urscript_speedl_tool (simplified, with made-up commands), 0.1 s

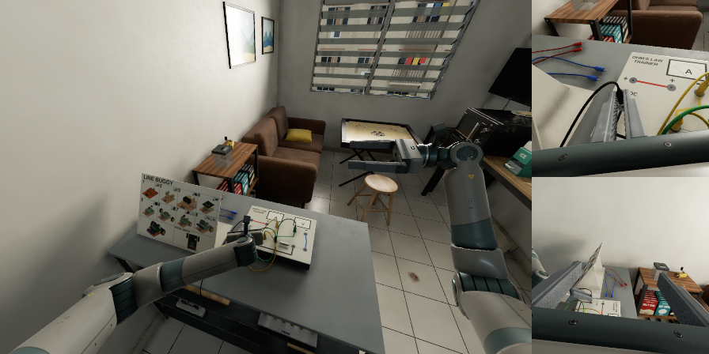R 278 295 535, -92 16 36, 37 -2 93, 128. L -92 675 553, -10 56 82, 99 0 12, 11. Base. Camera 768, 0 59 81, 100 0 0

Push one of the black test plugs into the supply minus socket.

right: speedl(in_tool([0.000, 0.000, 0.000, 0.00, 0.00, 0.00]), a=5)
right: rq_move(0)
left: speedl(in_tool([-0.019, 0.001, 0.022, 0.00, 0.00, 0.00]), a=5)
left: rq_move(255)
set_base([0.000, 0.000, 0.00])
